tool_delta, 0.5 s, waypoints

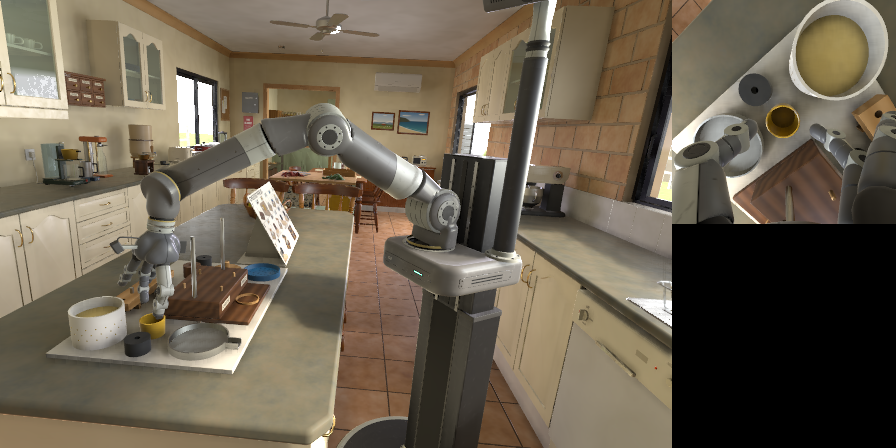R -422 427 841, -12 98 -12, -69 0 72, 70, tips 0 -48 176, 30 123 158, 0 46 178, -30 125 157. Base. Camera 1426, 1 24 97, 100 -5 0

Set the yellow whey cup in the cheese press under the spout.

R492499545500500499500t500500500i500502498m500500500r500500500 B500500500
